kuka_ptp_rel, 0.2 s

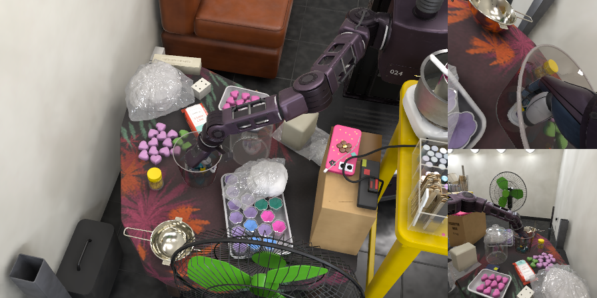R joints 96 15 116 65 -102 -46 -20, 482 -540 415, -15 19 -97, 49 -84 -24, 17, tips 13 25 105, 20 52 106, 5 56 105, -8 34 52, -18 33 48. Torso joints 173. Camera 1277 -303 1719, -56 -12 -82, -22 98 0

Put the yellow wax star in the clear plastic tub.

GRIP(17.6)
SET_thumb({thumb_x 0.0, thumb_y -5.4, thumb_z 0.1})
SET_index({index_x 0.4, index_y 2.7, index_z 0.6})
SET_middle({middle_x 0.0, middle_y 1.5, middle_z 0.1})
